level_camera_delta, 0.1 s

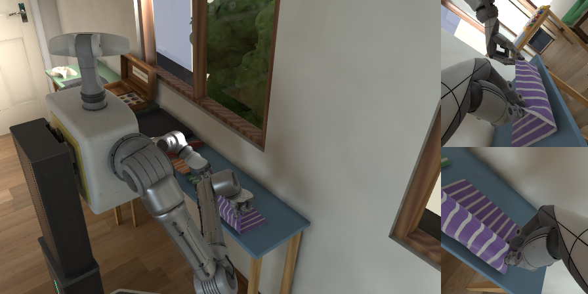R 95 1052 1108, -6 100 -7, 73 9 67, 0, tips 17 44 135, 28 55 136, 8 54 137, -11 47 60. L -23 1048 1273, 45 89 -6, -60 35 72, 0, tips 17 -44 134, 27 -56 136, 6 -49 134, -11 -46 60. Base. Camera 1137, 1 56 83, 100 -3 0

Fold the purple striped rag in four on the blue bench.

R516499509494503506501t502516494i496492497m498491495r500500500 L518499511495505505500t501489495i496510496m500504498r500501500 B500500500
